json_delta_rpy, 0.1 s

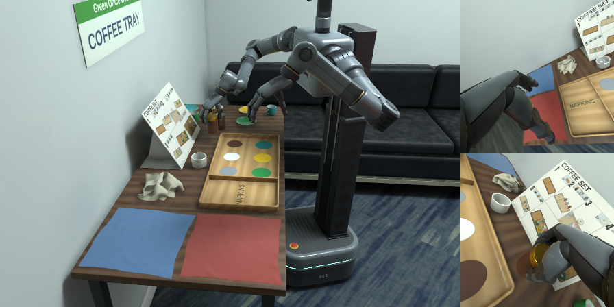R 519 -145 111, 0 1 -100, 96 28 0, 48, tips 17 14 124, 26 76 125, 6 80 124, -13 42 57. L 417 441 381, 0 0 -100, -100 0 0, 96, tips 17 13 122, 29 -106 123, 6 -107 125, -18 -107 121. Base. Camera 759 1527 868, -17 -86 -49, -98 20 -2

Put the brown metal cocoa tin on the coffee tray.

{"right": {"position": {"x": -11.7, "y": 8.8, "z": 0.5}, "grip": 0.35}}
